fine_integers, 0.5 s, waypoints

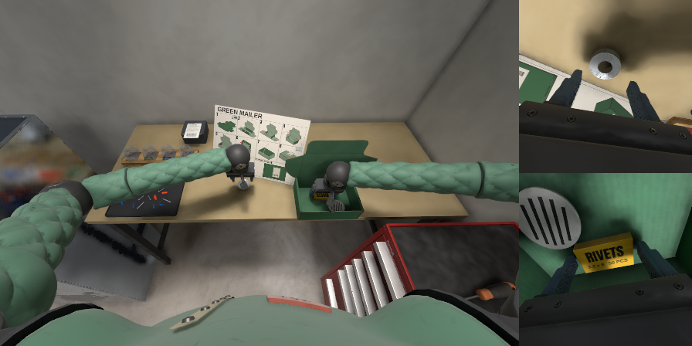R 601 -300 23, 21 -1 -98, 2 100 0, 92. L 666 52 65, 24 -1 -97, 3 100 0, 70. Base. Head -2 52. Camera 139 -5 791, 61 -2 -79, -4 -100 0
60150,-29995,2304,309,29309,-79,9182,66607,5196,6539,391,28966,-82,6970,0,0,0,-357,9073

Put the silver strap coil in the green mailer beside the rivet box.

58597,-30971,11676,-67,29304,-11,5182,66583,5184,6561,391,28965,-81,6970,-1,1,-1,-360,9073
